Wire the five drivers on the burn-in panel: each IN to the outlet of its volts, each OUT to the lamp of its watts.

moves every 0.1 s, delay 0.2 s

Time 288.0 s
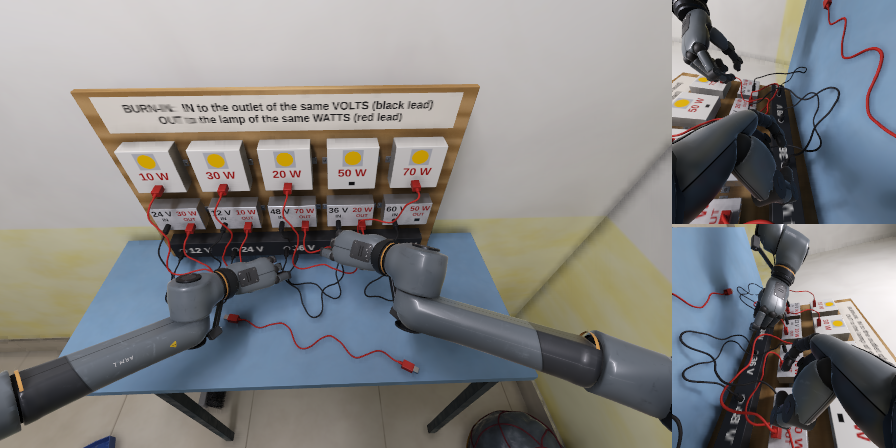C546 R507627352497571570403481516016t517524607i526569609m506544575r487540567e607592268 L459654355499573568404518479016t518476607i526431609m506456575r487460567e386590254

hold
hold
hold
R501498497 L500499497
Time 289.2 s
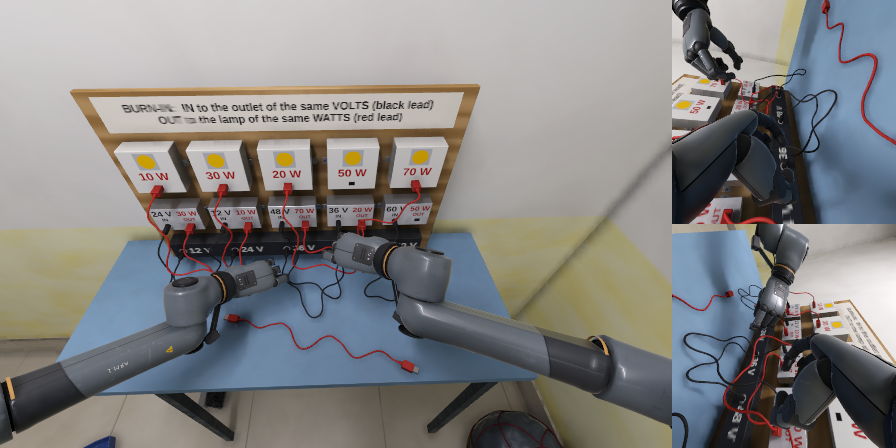C546 R508627351498571570403481516016t517524607i526569609m506544575r487540567e608592268 L459655354499573568404518479028t517483616i527421620m506456575r487460567e386590253

Lt501518500
Lt500509498i500495499
hold
hold
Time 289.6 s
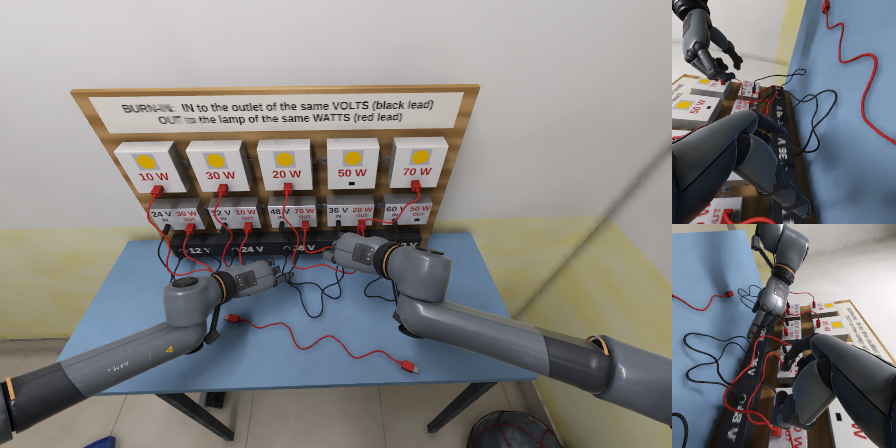C546 R508627351498571570403481516016t517524607i526569609m506544575r487540567e608592267 L459655354499573568404518479068t517511622i529398625m506456575r487460567e386590253

Rt500499501i500501502
Rt500494508i501508510 Li500499500
Rt500482515i502522516
Rt500471514i503529512
Rt500472506i502523504
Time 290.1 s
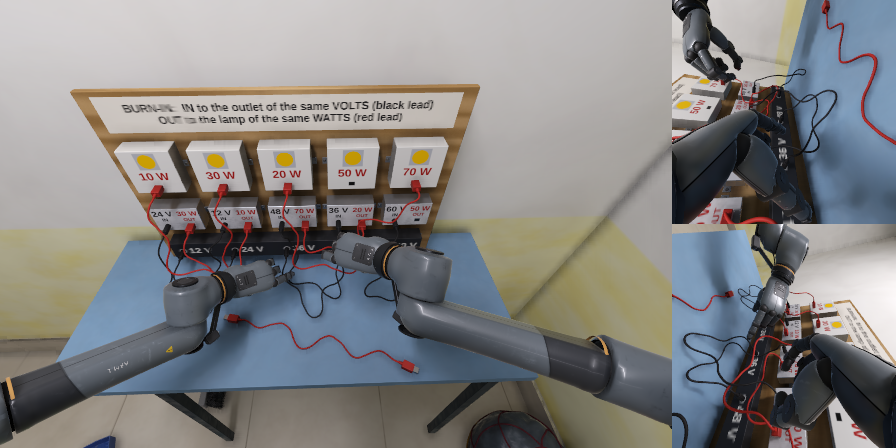C546 R508627351498571570403481516023t517520612i526575616m506544575r487540567e608592268 L459655354499573568404518479071t517513622i529395624m506456575r487460567e386590253

hold
Rt500491498i501506499
hold
hold
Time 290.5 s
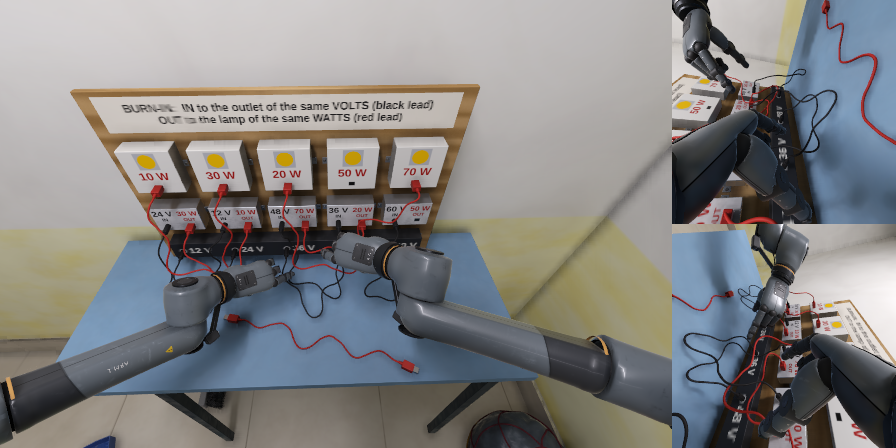C546 R508627351498571570403481516066t517490622i529602624m506544575r487540567e608592268 L459655354499573568404518479071t517513622i529396624m506456575r487460567e386590253

hold
R499499496500507500500t500505501i499490501 L501499497500495500500t500495502i499506501
R500498492500515500500t500511502i498485502e488521490 L502498495500490500500t500489502i499511501
R503496489500518500500t500511501i499486500e486524488 L502497493500488500500t500489501i499510500
R505495488500518501500t500513501i499489500e486523487 L502496491500488500500t500489501i499507499
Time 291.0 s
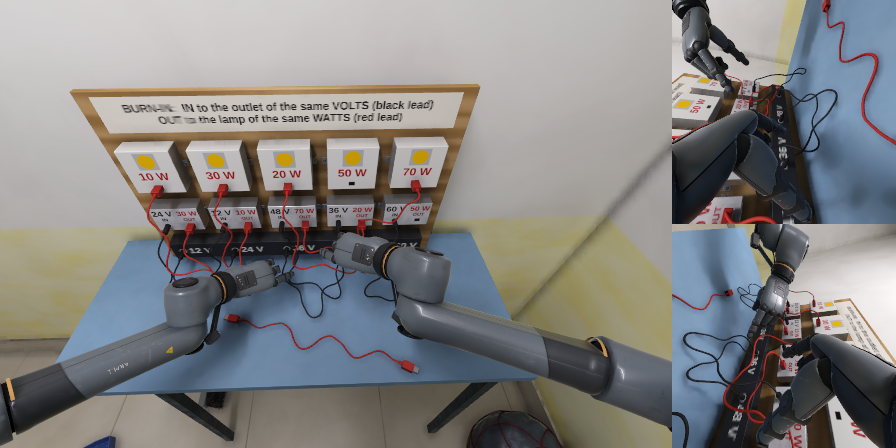C546 R508627350502571570405481523065t517490623i528599625m506544575r487540567e605596265 L459655353495574568405518474066t517511623i528401626m506456575r487460567e386592250

R508496489500519501500t500512500i499489500 L502495491500488500500t500489500i499507499e504508490
R511496490500519500500t500512500i499488500 L502494492500488500500t500488500i499511500
R512499490500519500500t500511500i499488500 L503493492500487500500t500489500i499511500
R513501489500519500500t500511500i499488500 L502493491500487500500t500490500i499511500
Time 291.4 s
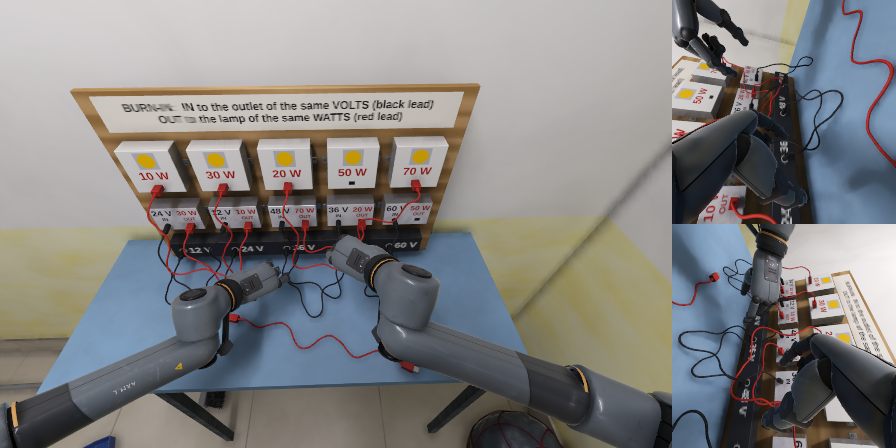C546 R511625346520572566415480548041t517506624i527583625m506544575r487540567e600605260 L459652350484574566411518458045t517496624i527412625m506456575r487460567e388596246

R514503488500519500500t500509500i500495500 L501492490500488500500t500490500i499512500
R514505488500519500500t500508500i500494500 L500492490500488500500t500492500i499511500
R514508488500518500500t500508500 L499492490500488500500t500493500i500506500
R514510488500518500500t500502500i499492499m500500499 L496493491500488500500t500502500
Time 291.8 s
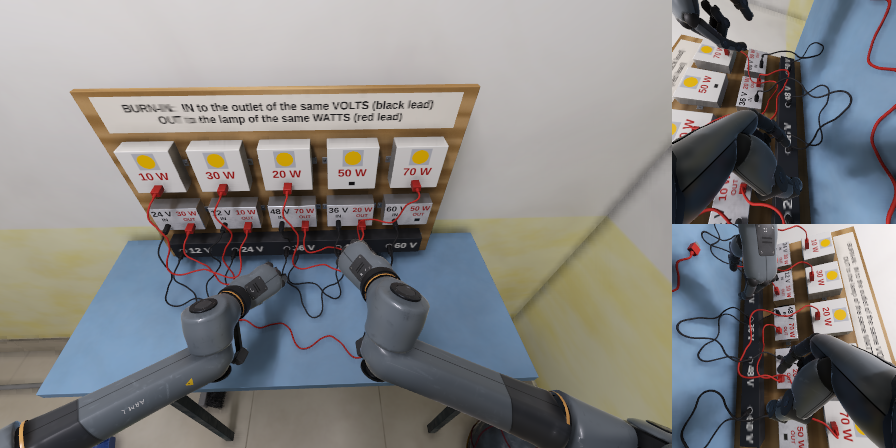C546 R518626341537572558431480570023t517518624i526571625m506544575r487540567e594612254 L459649346472574561421518442025t517483624i526427625m506456575r487460567e391601242

R514513487500519500500i500499500m500500499 L492496491500488500500t500493499i499510498m500500499r500500499
R514514487500519501500t500502499i500499499e487510491 L489499492500488500500t500498500i500501500m500500501r500499500
R513515486499518501500t500503500i500503500m500500501 L487502494500488500500t500495500m500500501r500499500
R513516485499518500500m500500501 L486504496500488500500r500500501
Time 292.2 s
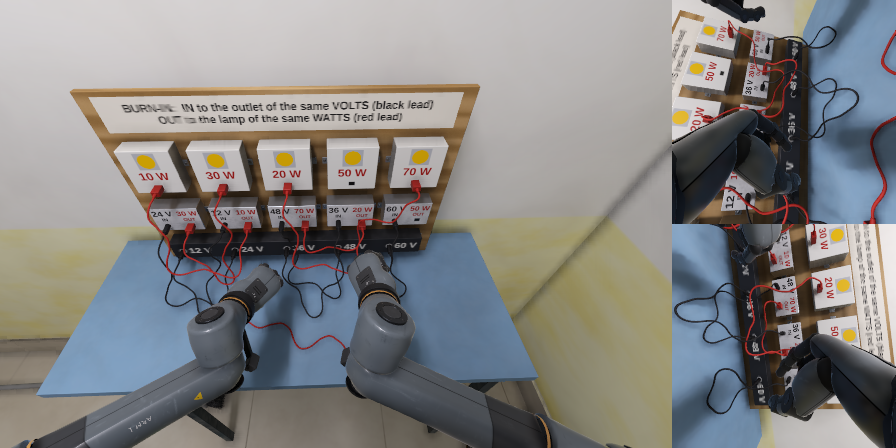C546 R524631335551573546453479586017t517522624i525566625m506544574r487540567e588616249 L456647342462574555433518429016t517478624i525436624m506456574r487460566e394604237

R513517485500519500500 L486507497500487500500
R513519484500519500500 L486508497500487500500m500500499
R512520484500518500500 L485510498500488500500
R512522484499518500500 L485512499500488500500
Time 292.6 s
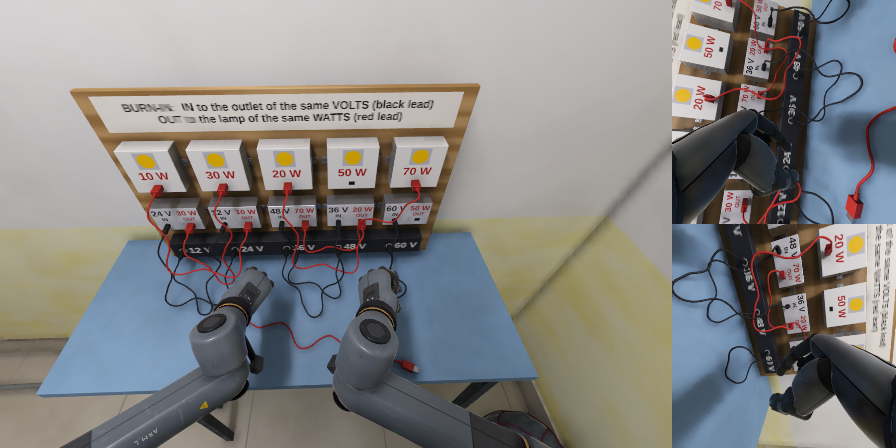C546 R530637328560574530479479595015t517525624i525568625m506544575r487540567e582620244 L450649340453575547447519417015t517476624i525432625m506456576r487460567e398608234

R512523484499518500500 L485513499500488500500
R511524484500519500500 L486513499500488500500
R510526483500519500500e478506483 L486515500500488500500
R510527484500518501500e472506476 L486516500500488500500
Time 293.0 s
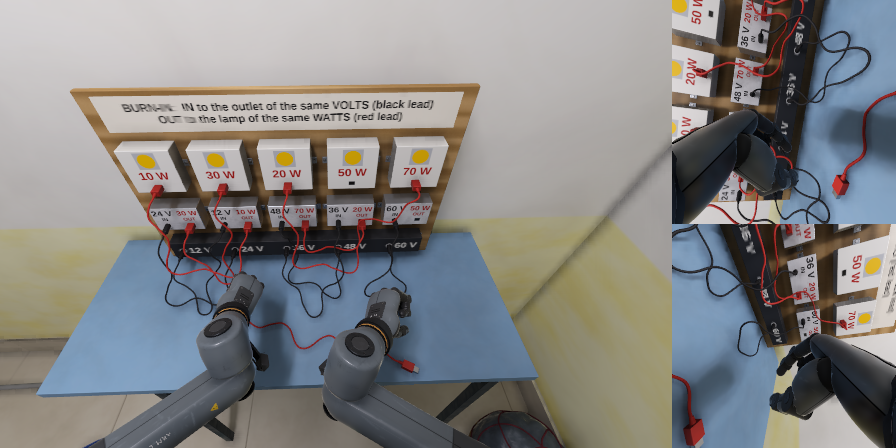C546 R536647320566574512505480598014t517525624i525568625m506544575r487540567e576623239 L443654339445575538463519409015t517475624i525432625m506456575r487460567e403611232

R509527485499518501500e469506477 L488516500500488500500
R507525487499518500500 L491516501500488499500
R505522492500518500500 L494513502500488500500
R504518497500517500500 L497511502500488500500e514508508
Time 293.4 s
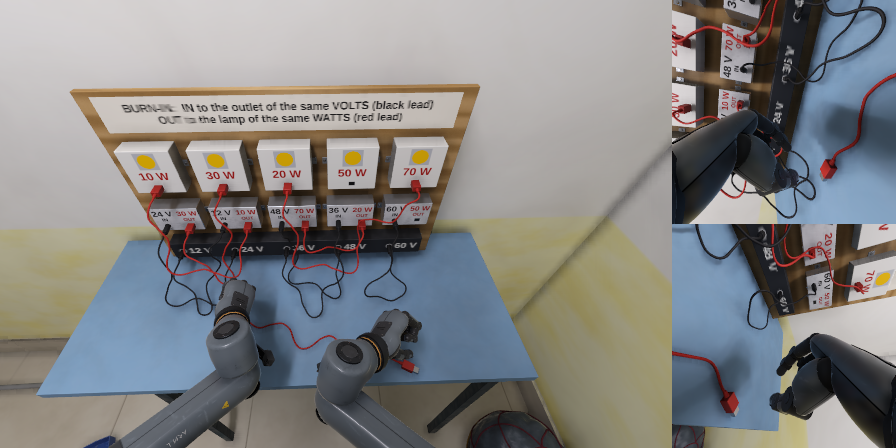C546 R540659313566575493532481593014t517525624i525568625m506544575r487540567e564625231 L438661338440575527480519404015t517475624i525432625m506456575r487460567e408615232

R501510499500510501500 L500506501500493500500
hold
R500499499500501500500 L500499499
R500499499
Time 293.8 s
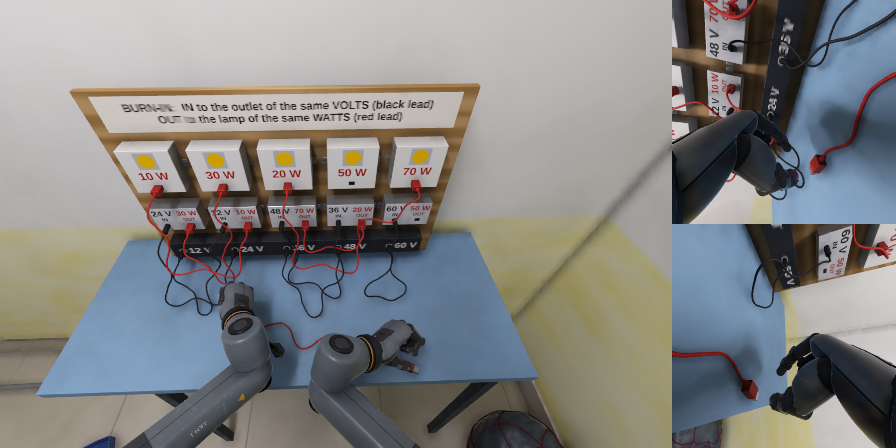C546 R541665310563575480550481585014t517525624i525568625m506544575r487540567e558625232 L436665338437575519493519402015t517475624i525432625m506456575r487460567e412617234

hold
hold
hold
R500500501 L500500501
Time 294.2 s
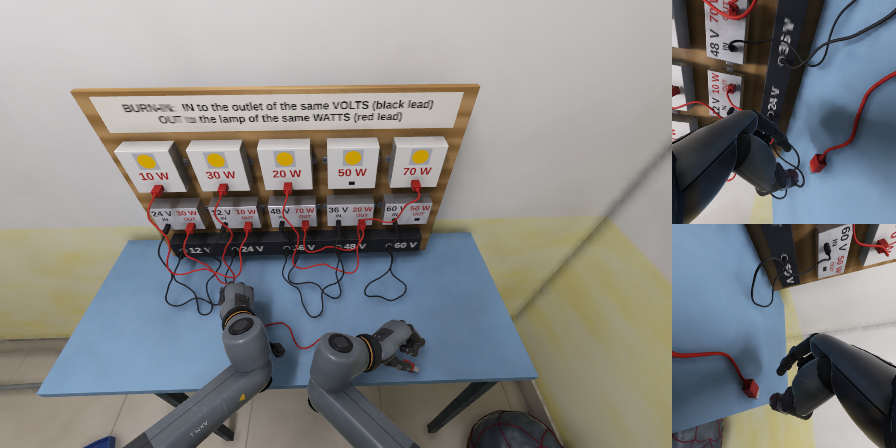C546 R541665311563575480550481584014t517525624i525568625m506544575r487540567e558625232 L436665338437575519493519402015t517475624i525432625m506456575r487460567e412617234

R500500501 L499500501
hold
L500500501
hold
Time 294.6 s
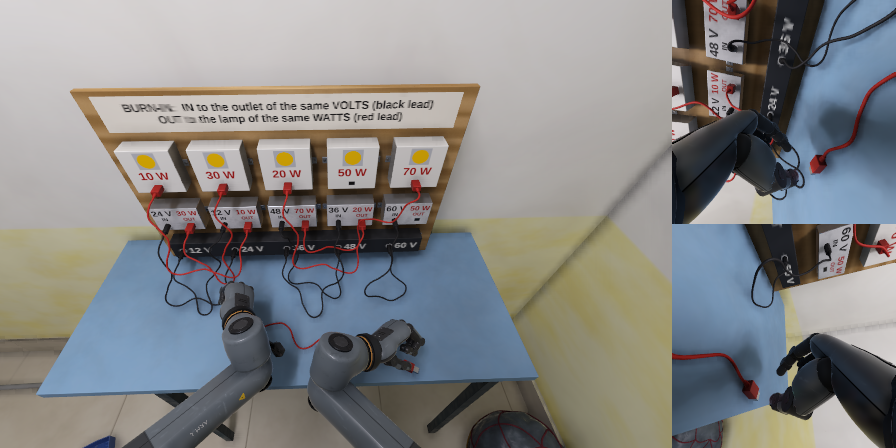C546 R541665311563575480550481584014t517525624i525568625m506544575r487540567e557625233 L436665339437575519493519402015t517475624i525432625m506456575r487460567e412617235

hold
R501513498500499500500 L501514498500499500500
R502525497 L502526497
R502525497 L502525498
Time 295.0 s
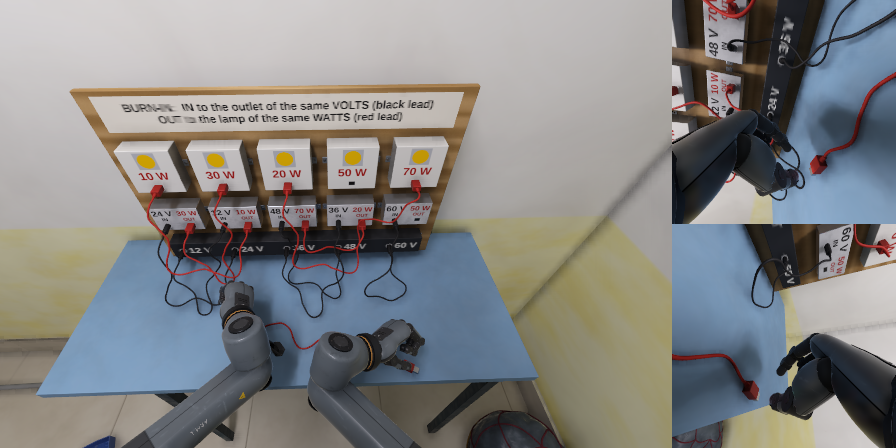C546 R541666311563575480550481584014t517525624i525568625m506544575r487540567e558625232 L436665339437575519493519402015t517475624i525432625m506456575r487460567e413618235

R500519499 L501518499
R500513500 L500514500
R500509500 L500509500
L500505499
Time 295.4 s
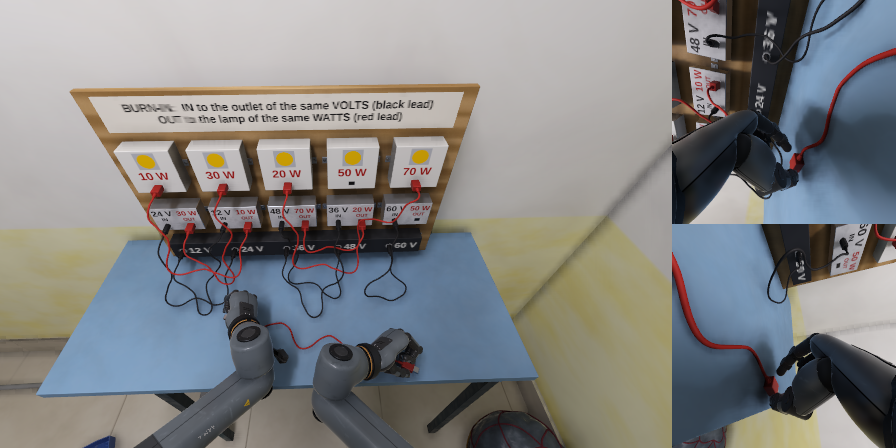C546 R541675310563575480550481585014t517525624i525568625m506544575r487540567e557625232 L437675338437575519494519402015t517475624i525432625m506456575r487460567e415619236

hold
Rt504498500 L499504500
Lt503502501
R502504500t504501500i500498500 Lt503499501i499504500
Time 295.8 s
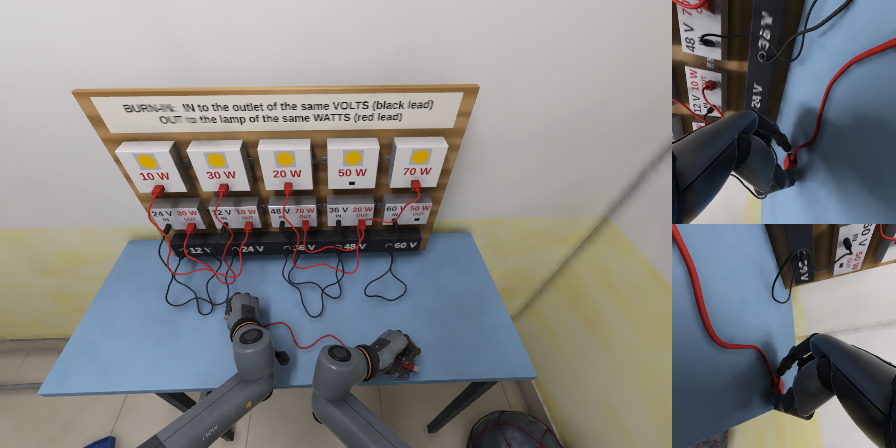C546 R541676311563575480550481585013t514527623i525568625m506544575r487540567e556625233 L437676339437575519494519402013t514474623i525432625m506456575r487460567e415619236

Rt503503501i500496500 Lt503496501i500506500
Lt503495500i500506500
Rt503503501i500496500 Lt503494500i500506500
Rt503504500i500496500 Lt503494500i500506500
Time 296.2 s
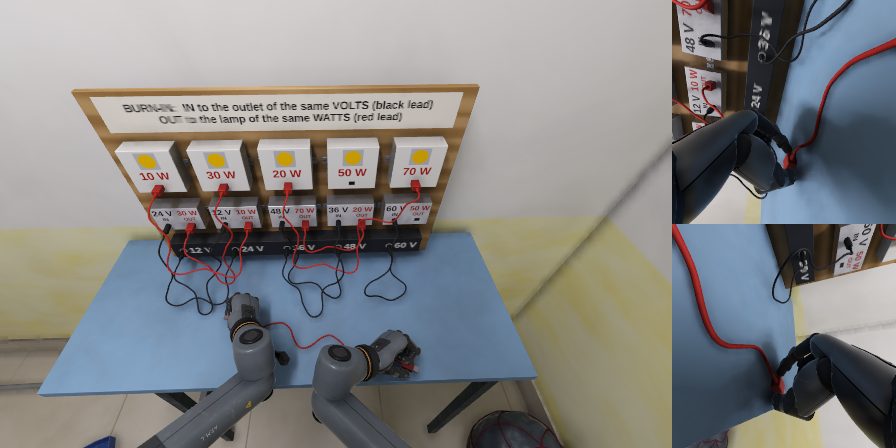C546 R541676311563575480550481585010t514528623i525565625m506544575r487540567e556625233 L437676339437575519494519402008t514472624i525437625m506456575r487460567e415619236

Rt503505500 Lt502494500i499507500
Rt503506500i499495500 Lt502494498i499507497r500500499
Rt503505500i500495500 Lt503484495i499515494m500500497r500500497
Rt502501500i500499500 Lt504476491i498523489
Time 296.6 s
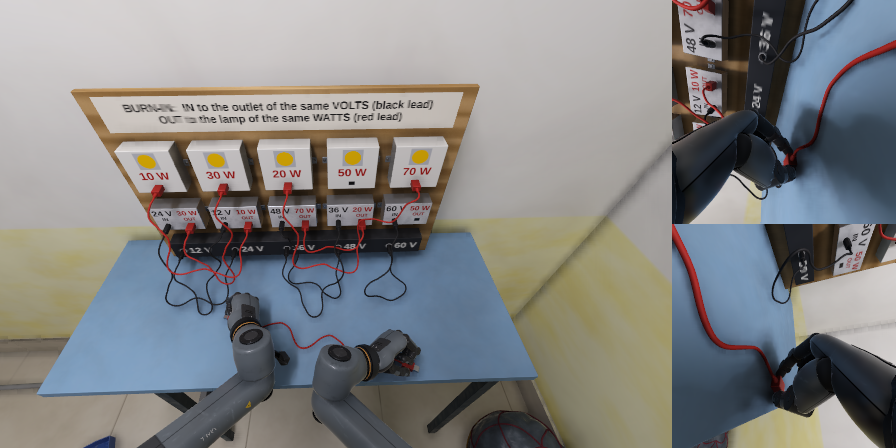C546 R541676311563575481549480585005t514531624i525562625m506544575r487540567e556625233 L437676339437575519493520402005t515469624i525440626m506456575r487460567e415619236

Rt503510497i499491496m500500498r500500499 L498504500t504476491i498525488m500500497r500500497
Rt504519493i499482492m500500497r500500497 Lt506476491i498526488m500500497r500500497
Rt504524491i498476489 Lm500500497r500500497
Rt504522492m500500497r500500497 Lm500500497r500500497
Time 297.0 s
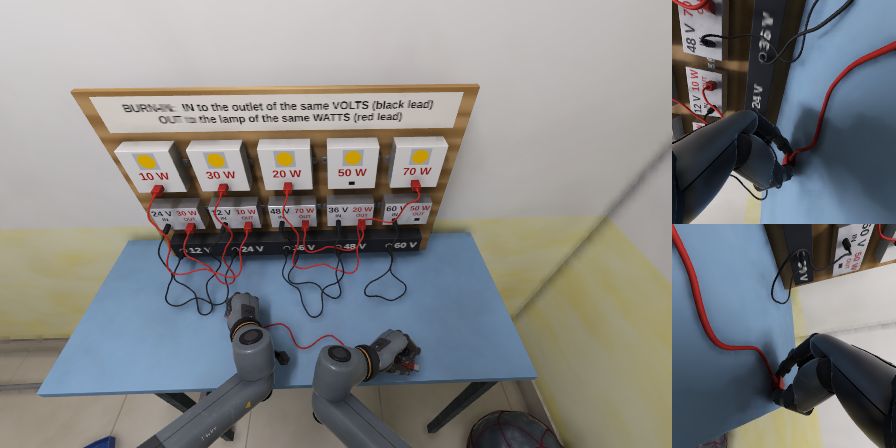C546 R541676311563575481549480585002t515534623i525562625m506544573r487540565e556625233 L437676339437575520493520402001t512466623i525441625m506456571r487460563e415619236

R501502499m500500497r500500497 L498502499m500500497r500500497
R501500499m500500497r500500497 L498500499
R501495498m500500497r500500497 L499495499m500500497r500499497
R501488499 L499488499
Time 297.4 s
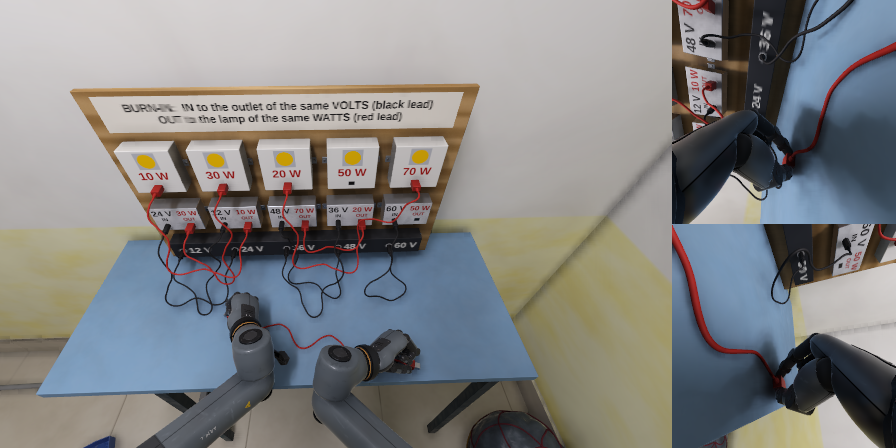C546 R541676311563575481549480585000t512535622i525561624m506544570r487540561e557625233 L437676339437575519494519402001t512466623i525441625m506456567r487460560e415619236

R500479500t508514496i499483494m500500497r500501497 L500479499t508483494i498519492m500500497r500499498
R500476500t507507498i499490497m500500497 L500476499t508490497i499512495m500499498r500499498
R500484499t507508498m500500497r500501498 L500483500r500499499
R500494500m500500497r500501499 Lt507488497i499512496r500499499
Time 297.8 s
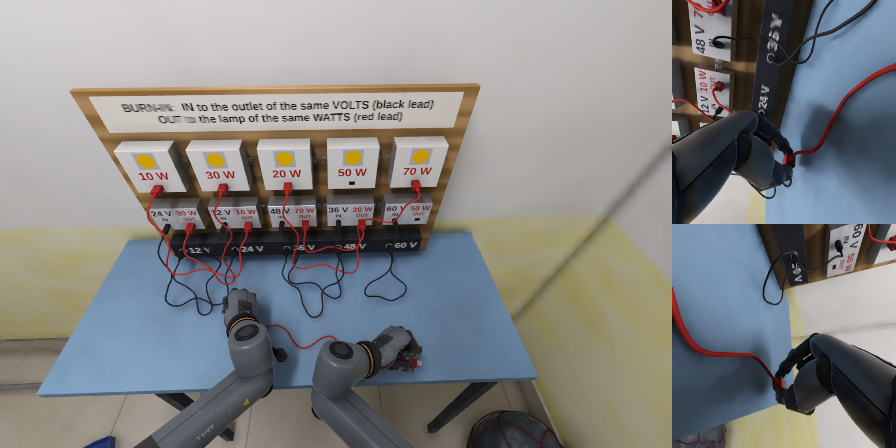C546 R541669310563575481549481585002t514534623i525561625m506544566r487541558e558625231 L437668338437576519494519402003t513467623i525441625m506456564r487458557e414618234

Rt503510497m500501498r500501499 Lt504487497
Rr500501499
Rr500501499
R500499500500499500500 L501498500
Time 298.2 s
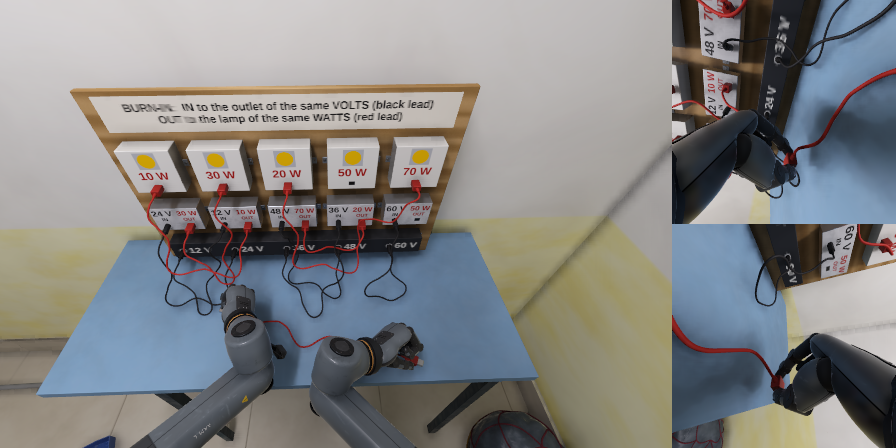C546 R541667310563575480549481585003t515533623i525561625m506545563r487542557e558625231 L436667338437575519494519402004t516468624i525440625m506455563r486457556e414618234

R500492500500492500500 L501487499500505500500e489494499
R500484500501485500500 L502476498500510500500
R501478503501482500500 L507468495500512500500
R502476506500481500500t503513496i499487495e530496496 L513464493500513500500
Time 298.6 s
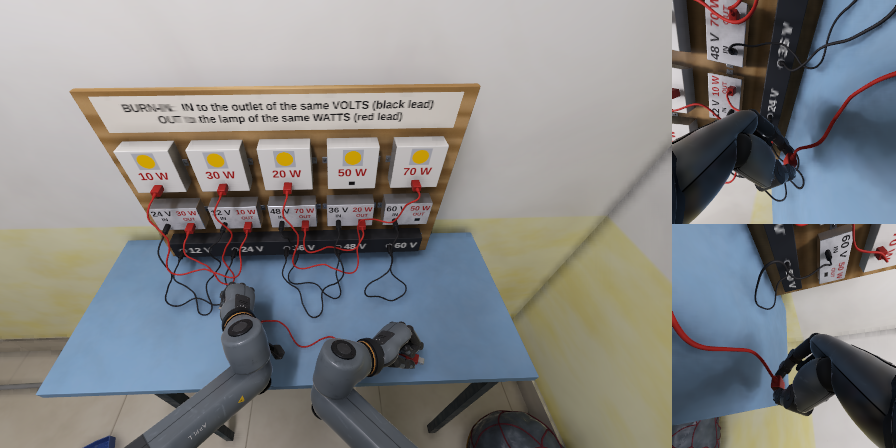C546 R541664311565575488540480590004t515533623i525561625m506545563r486543556e562625229 L437662338438575523486519403004t516468624i525440625m506455563r486457556e409616233

R503476511500481500500t503515495i499485494 L521464494500513500500
R504478515501481500500t504517494i499483493 L526469494500512500500
R504480518501481501500t504520493i498481492 L530473494500512500500t503487496
R504481519500481500500t505522492i498479491 L533477495500513500500t502487496e497498507
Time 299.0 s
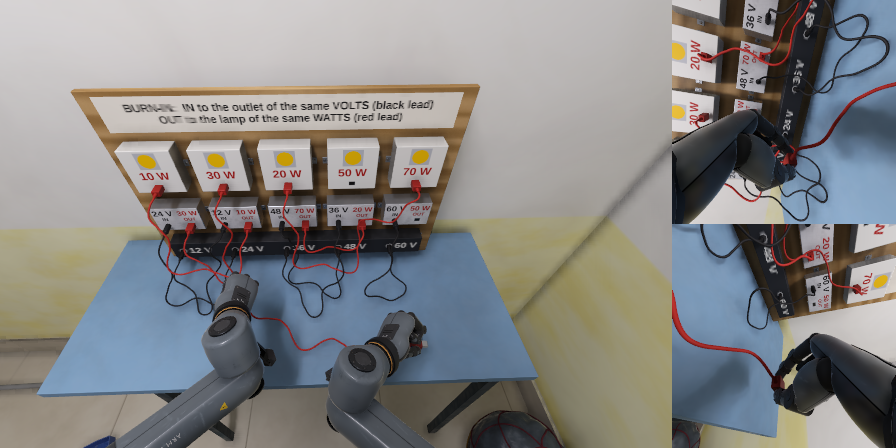C546 R542654316565575507513480597003t514533623i525560624m506545563r486543556e575623228 L445647336444575534468519407004t516468624i525440625m506455563r486457556e404612231

R505482520500481500500t506522492i498478490 L535479496501513500500e499500512
R505485520501481500500t507522492 L536480498501512500500t503486496i499514495e503502514
R505486522501481500500 L537481501500512500500
R506487523501481501500 L537480503500513500500t504488497i499513495
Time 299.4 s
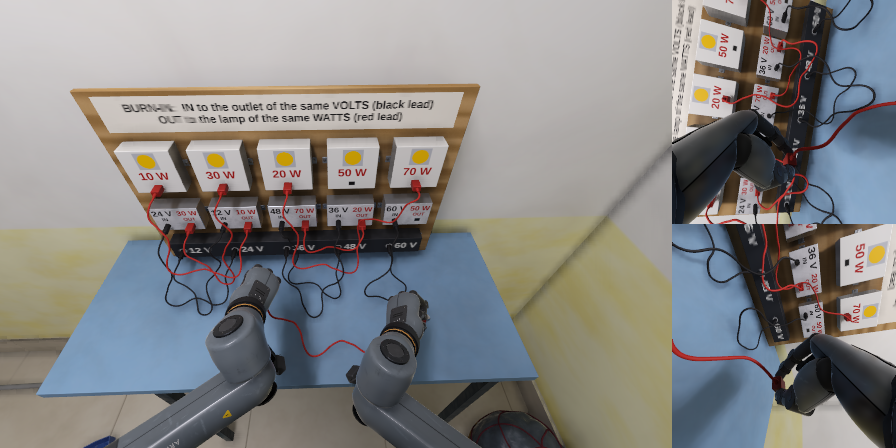C546 R544646325561575525485480597002t513534623i525559624m506545563r486543556e587619230 L460637334451575545452520415003t514468623i525440625m506455563r486457556e404612235

R507488523501481501500 L536481505500513500500
R507489524501481500500 L535480507500513499500
R507490524500481500500 L534479509500513499500
R507491524500481501500e529476513 L534480511500512499500
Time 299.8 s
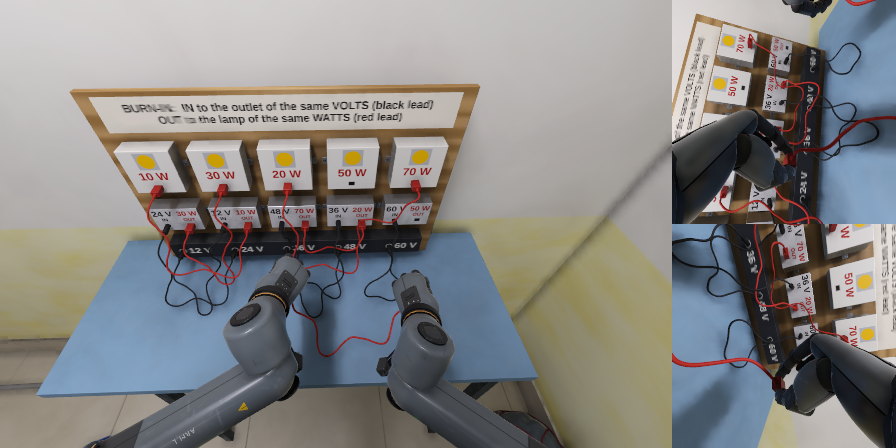C546 R546641336551575542458479588002t513534623i525559624m506545563r486543556e599612234 L476629337461575554436520426004t514468624i525441625m506455563r486457556e408614244

R508491525501481501500e529474514 L533479513500512500500
R508492525501481501500 L531478515500513500500
R508493526500481500500 L530478517500513500500t504486496i499513495
R508494525500481500500 L528478519500513499500t504483495i499516494e508489534
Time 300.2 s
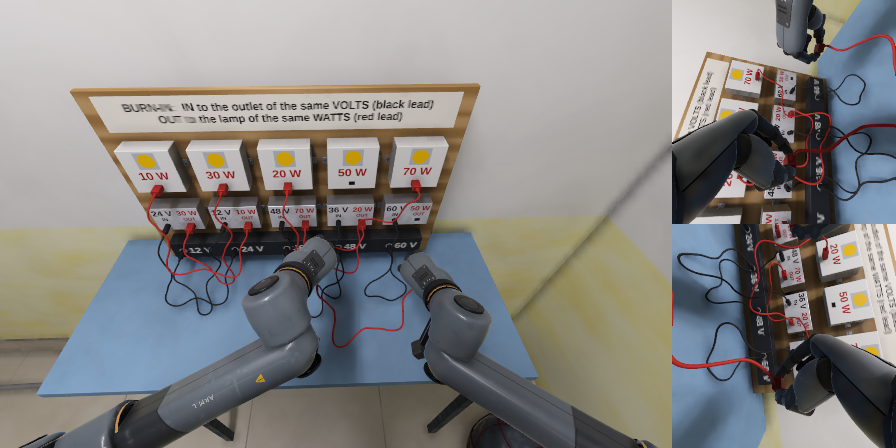C546 R549637347537575555435478573002t513534623i525559624m506545563r486543556e610601239 L491620342471575560423519439004t514468624i525441625m506455563r486457556e412614257

R510494526500481501500 L526478522500513499500t505481494i499518493
R510495526500481501500 L524478525500513499500t505479492i498520491
R510496526500481500500t508522492 L522478528500513499500t505477492i498523490
R509498526500481500500 L519480530500512499500t506475490i498525488
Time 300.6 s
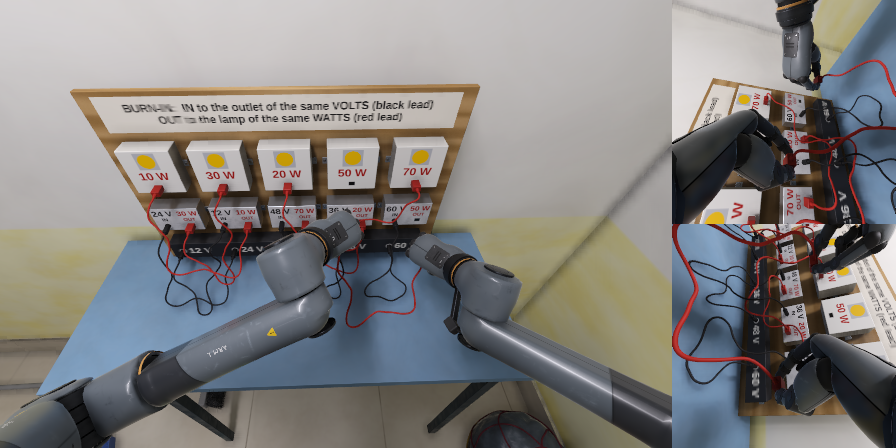C546 R552634358520575564417478552002t513534623i525559624m506545563r486543556e619588248 L503611352483575564413520455003t514467623i525441625m506455563r486457556e416609272

R506499525500481501500 L513484531500512500500
R503500523500481501500 L508488530500513500500
R502501519500482501500 L503493525501513499500t509476491
R503500514500483500500 L500496520501512499500
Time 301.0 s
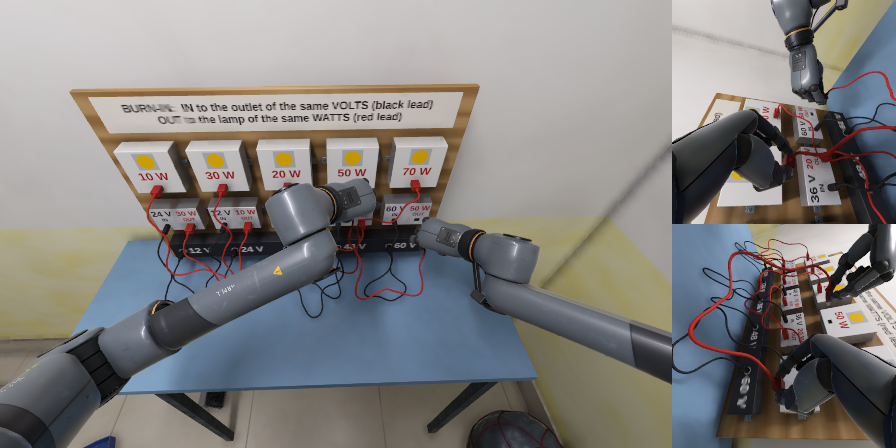C546 R553634369501574567406477526002t513534623i525559624m506545563r486543556e621573261 L510604364495575566406519471002t512466623i525441625m506455563r486457556e417601284

R502500507500489500500 L498499511500507499500
Rt509523492 L499499503500503499500
Rt509520493i499481492 Lt508479493i498522490
Rt508513496i499488495 L500499499t508486496i499515494
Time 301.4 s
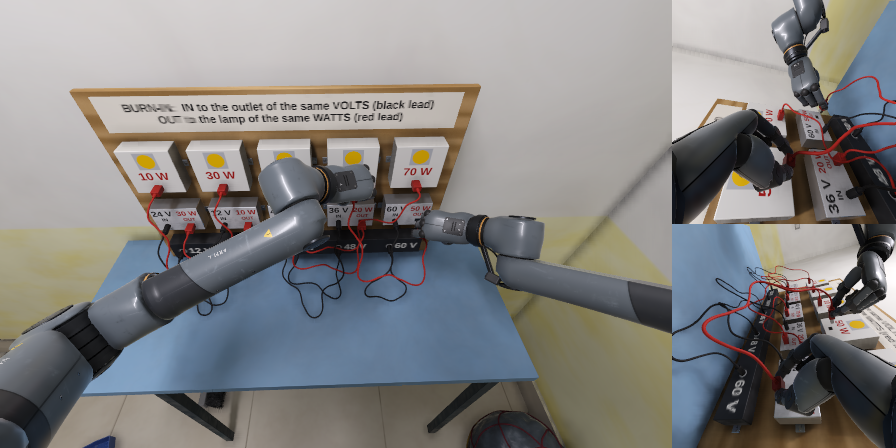C546 R554634372490574567403477511002t513534623i525559624m506545563r486543556e620565269 L511603370504574567404520483002t512466623i525441625m506455563r486457556e415596287

Rt507510498i499491497 Lt508489497i499512495
R500500500t505510497
hold
Rt502511497 Lt504487497
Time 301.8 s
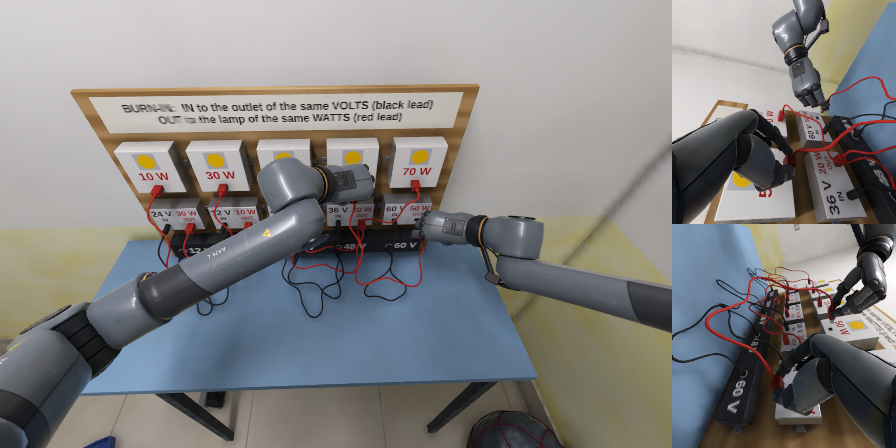C546 R554634373490574567403477511004t517532624i525561625m506545563r486543556e620565269 L511603370504574567404520483004t516468624i525440625m506455563r486457556e415596288

hold
hold
hold
hold
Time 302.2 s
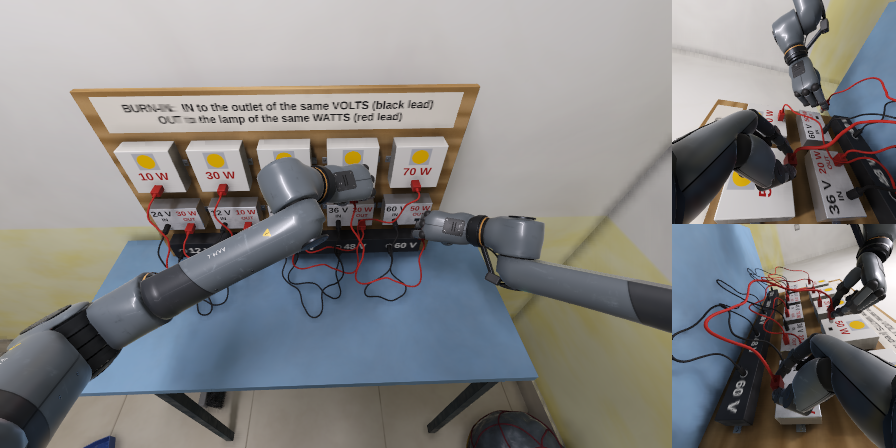C546 R554634373490574567403477511004t516533623i525561625m506545563r486543556e620565269 L511603370504574567404520483004t516468624i525441625m506455563r486457556e415596288

hold
R499500511500502497500 L499500509500500502500t502487496i499512496
R498499519500504495500 L499500516500499503500
R498499516500503496500t502512497i499488496 L499500514
R500501506500501498500t501510497i499489496 L499501506500500501500
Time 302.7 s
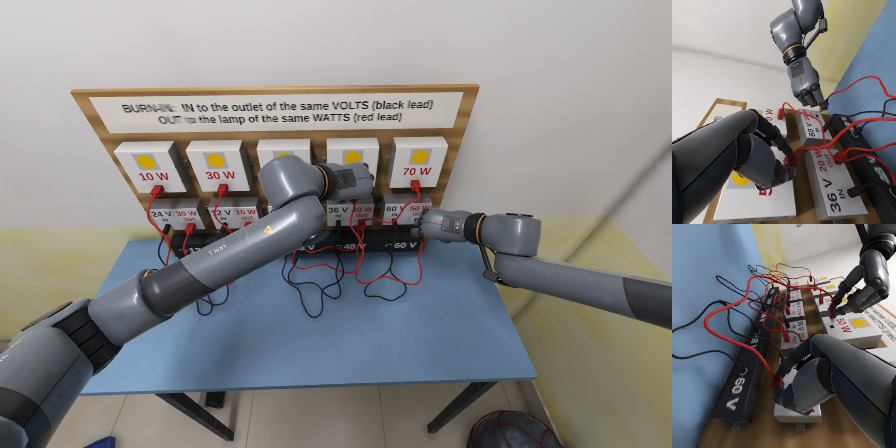C546 R554633377494574567403480513004t516533623i525561625m506545563r486543556e618564273 L511603374502574567403518482004t515468624i525440625m506455563r486457556e416594290

R500500500
hold
Ri499490497
hold
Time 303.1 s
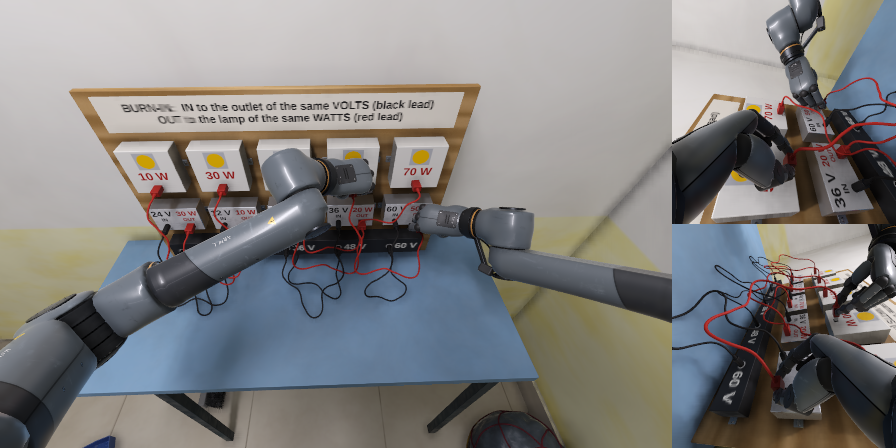C546 R554634378496574567403482514004t515532623i525560624m506545563r486543556e618564273 L510603375501574567403517482004t515468624i525440625m506455563r486457556e417594290

hold
hold
hold
hold
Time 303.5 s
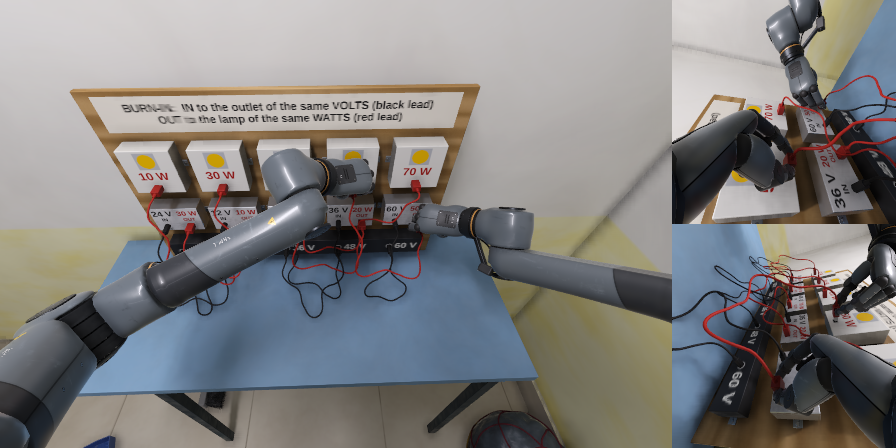C546 R554634378496574567403482514004t515533623i525560625m506545563r486543556e618564273 L510603375501574567403517482004t515468624i525440625m506455563r486457556e417594290

hold
hold
hold
hold
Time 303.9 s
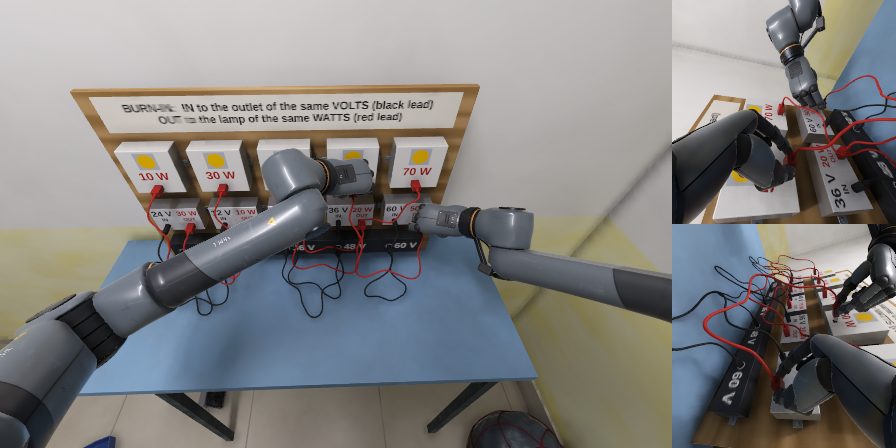C546 R554634378496574567403482514004t515533623i525560625m506545563r486543556e618564273 L510603375501574567403517482004t515468624i525440625m506455563r486457556e417594290

hold
hold
hold
hold
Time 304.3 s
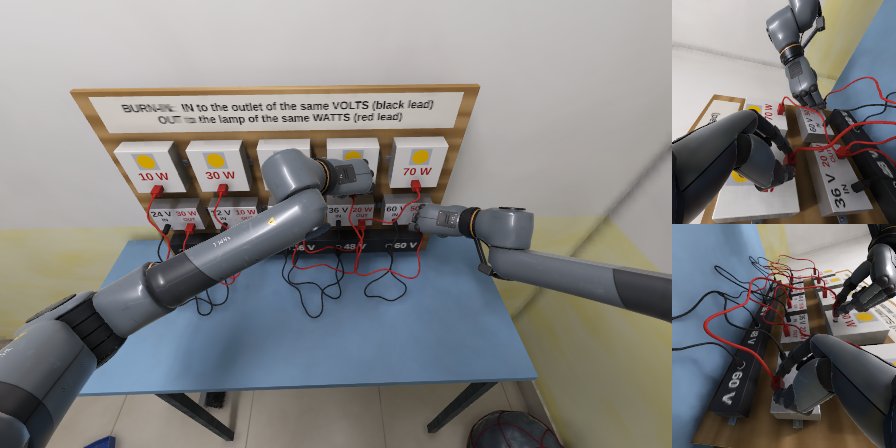C546 R554634378496574567403482514004t515533623i525560625m506545563r486543556e618564273 L510603375501574567403517482004t515468624i525440625m506455563r486457556e417594290

hold
hold
hold
hold
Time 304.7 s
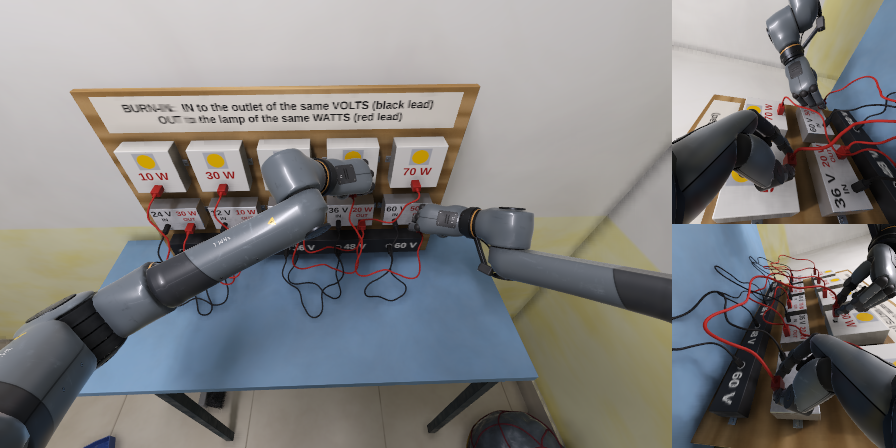C546 R554634378496574567403482514004t515533623i525560625m506545563r486543556e618564273 L510603375501574567403517482004t515468624i525440625m506455563r486457556e417594290

hold
R501499501499500503500 L500500502499499498500
R501499502499500505500 L500501504499499496500
R500499503501500503500 L500501504501499497500
R500501504504500501500 L500500504504500499500
R500501504505500500500 L500500503505500500500
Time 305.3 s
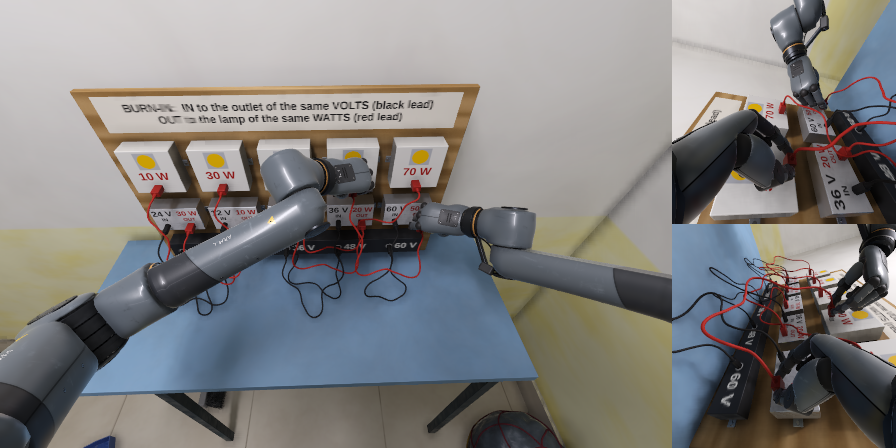C546 R554633379493574567404478514004t515533623i525560625m506545563r486543556e617565273 L510603376503574567404521481004t515468624i525440625m506455563r486457556e417595290

R500501504505500500500 L500502504505500500500t503487496i499514495
Rt502513496i499488495 Lt503484495i499517494
Rt503515495i499486494 Lt503481494i498519493
Rt503518494i499484493 Lt503479493i498520492
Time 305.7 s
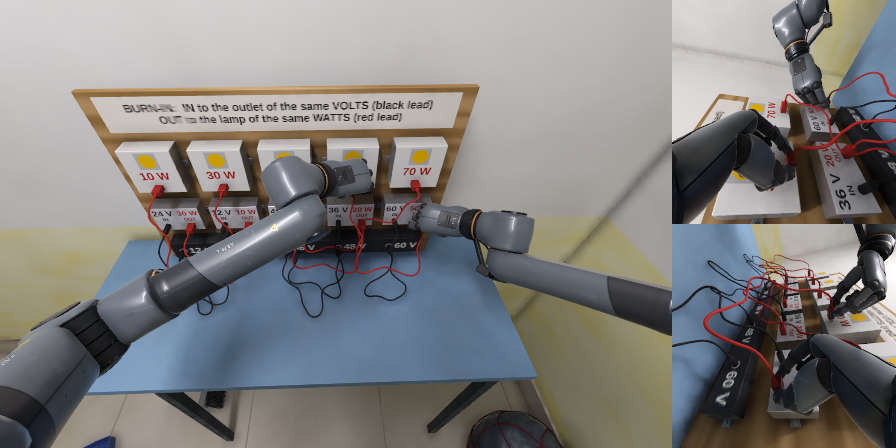C546 R554634380492570571404476513003t515533623i525560625m506545563r486543556e617570272 L511603378503570571404522482004t515468624i525441625m506455563r486457556e417596289

Rt504520493i499482492 Lt504476492i498522490
Rt504522492i498480491 Lt505474490i498524488
Rt504523491i498479491
Rt505523491
